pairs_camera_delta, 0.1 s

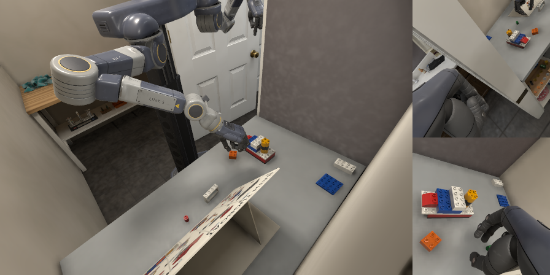R 103 39 722, 13 73 67, 99 -11 -8, 24, tips 15 28 124, 23 66 125, 6 67 125, -10 40 66, -22 39 59. L 239 -511 953, 13 73 67, -32 -61 72, 0, tips 21 -44 80, 17 -48 125, 6 -43 75, -10 -41 66, -23 -38 59. Base. Camera 651, -13 -73 -67

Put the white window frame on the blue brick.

R: position x=-20 y=+21 z=-11 rotation rx=+1.2 ry=+5.9 rz=+5.9 grip=+6 thumb thumb_x=+0 thumb_y=-3 thumb_z=+1 index index_x=+0 index_y=+3 index_z=+1 middle middle_x=+0 middle_y=+3 middle_z=+1 ring ring_x=+0 ring_y=+0 ring_z=+1 little little_x=+1 little_y=+1 little_z=+0 | L: position x=+0 y=+0 z=+0 thumb thumb_x=+1 thumb_y=-1 thumb_z=+0 index index_x=+0 index_y=+0 index_z=+0 middle middle_x=+0 middle_y=+0 middle_z=+0 ring ring_x=+0 ring_y=+0 ring_z=+0 little little_x=+0 little_y=+0 little_z=+0 | base forward=+0 left=+0 turn_left=+0.0
